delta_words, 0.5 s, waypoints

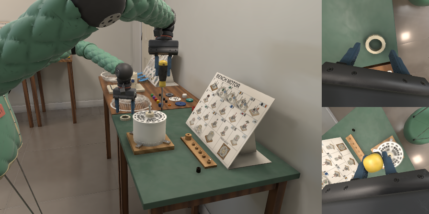R 13 220 954, 0 94 -34, -100 1 4, 33. L -173 494 1241, 0 100 -1, -98 0 20, 72. Camera 540, 1 35 94, 100 -3 0

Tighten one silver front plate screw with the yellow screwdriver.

R left 7 down 21 away 13 tipaway 0 close 32 L right 1 near 1
